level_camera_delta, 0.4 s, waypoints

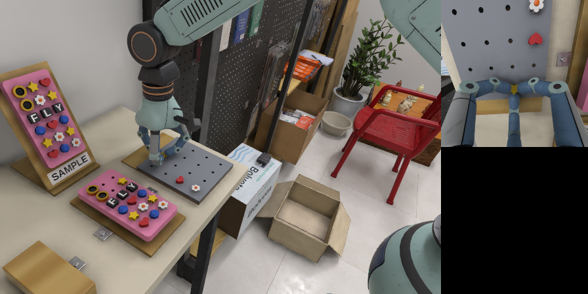R -67 448 528, 8 99 -6, -90 5 -44, 11, tips 0 -15 132, 12 7 133, -10 5 132. Base. Camera 464, 9 60 79, 99 -15 0

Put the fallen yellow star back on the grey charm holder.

R500501500500500500489t500506496i493492493m505498497 B500501500
